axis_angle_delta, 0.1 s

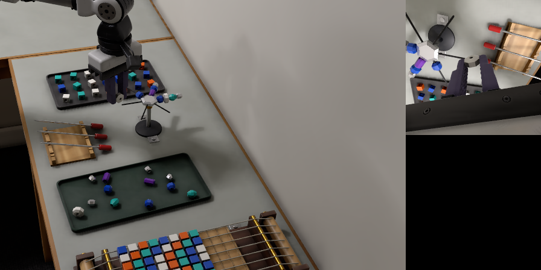R 721 52 121, 0 -1 -100, -96 -27 0, 20. Base. Camera 280 -969 930, 43 64 -64, 86 -50 7

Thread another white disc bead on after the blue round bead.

position: 2.5 4.7 0.0; rotation: 0.16 -0.12 0.98 2.7; gripper: 0.0
base: 0.0 0.0 0.0
